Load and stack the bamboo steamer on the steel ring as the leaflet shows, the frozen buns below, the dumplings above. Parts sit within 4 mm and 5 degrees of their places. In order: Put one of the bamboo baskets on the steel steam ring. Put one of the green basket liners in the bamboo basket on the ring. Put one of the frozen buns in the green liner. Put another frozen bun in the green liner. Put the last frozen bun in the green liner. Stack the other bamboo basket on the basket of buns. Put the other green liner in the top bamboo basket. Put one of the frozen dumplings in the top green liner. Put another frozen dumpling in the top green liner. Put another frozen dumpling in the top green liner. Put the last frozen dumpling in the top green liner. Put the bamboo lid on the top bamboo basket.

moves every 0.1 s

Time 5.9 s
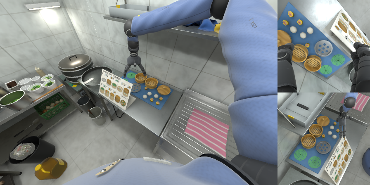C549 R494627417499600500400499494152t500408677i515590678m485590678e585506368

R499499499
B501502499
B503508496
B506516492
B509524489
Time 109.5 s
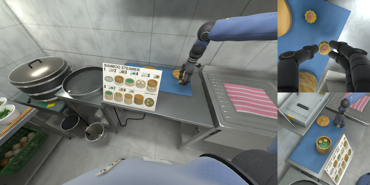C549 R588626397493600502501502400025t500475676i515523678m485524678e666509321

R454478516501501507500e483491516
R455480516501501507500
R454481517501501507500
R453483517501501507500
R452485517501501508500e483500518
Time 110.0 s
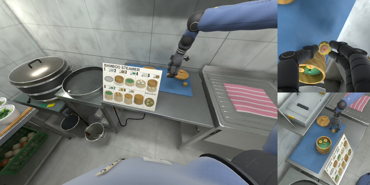C549 R563615406481598503498503400025t500475676i515523678m485524678e655504331

R452486517501501508500e483500517
R453486517501501508500e482503518
R452488517501501507500e481505519
R452490517501501507500e480506520
R450493517501501507500e478507521
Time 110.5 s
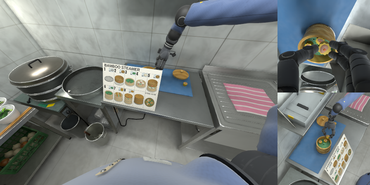C549 R539609415470595504496503400025t500475676i515523678m485524678e643504341

R452496517501501506500
R455501516501500505500
R465506512501500504500
R477511507501501503500
R489510503
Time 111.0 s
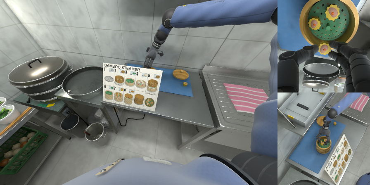C549 R516611423462592504495503400025t500475676i515523678m485524678e632508351

hold
R499499499500500501500
hold
hold
R499505499
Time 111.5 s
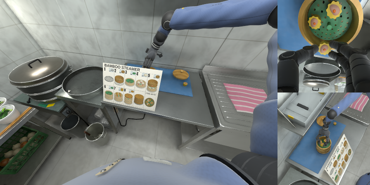C549 R515612424461592505495503400025t500475676i515523678m485524678e632509352

R499512499e500507503
R500517498e500509503
R500518498e500512504
R499517499e500512504
R498513499e499509504
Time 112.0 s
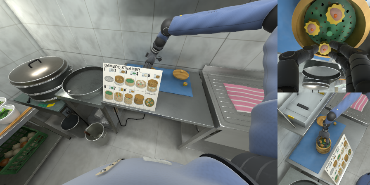C549 R515621424461592505495503400025t500475676i515523678m485524678e631514353

R498509499
R498505499
hold
hold
hold
hold
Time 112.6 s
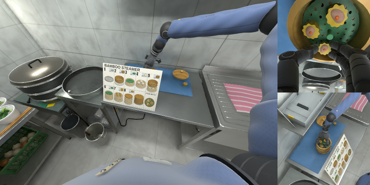C549 R515624424461592505495503400025t500475676i515523678m485524678e631515354

R499499499t500504499i500497499m500497499
Rt500501500i500499500m500499500
Rt500498500i500502500m500502500
Rt500497500i500503500m500503500
hold
